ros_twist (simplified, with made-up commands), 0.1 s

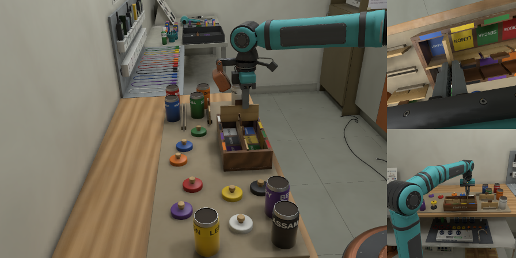R 673 -97 990, 0 0 -100, -31 95 0, 4. Camera 497 961 1466, 29 -84 -47, -95 -30 -5

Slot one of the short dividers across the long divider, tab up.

twist: {linear: {x: -0.002, y: 0.001, z: -0.091}, angular: {x: 0.00, y: 0.00, z: 0.00}}
gripper: {position: 0.000}
